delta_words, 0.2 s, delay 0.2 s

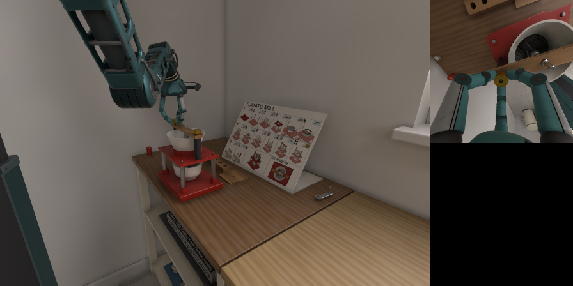R -152 185 836, 0 100 0, -29 0 -96, 21, tips 0 -19 151, 16 9 151, -16 9 151. Base. Camera 420, 0 32 95, 100 1 0

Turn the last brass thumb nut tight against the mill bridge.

R down 1 away 1 cw 37 close 16t500523486i471484479m530484478 B500500500
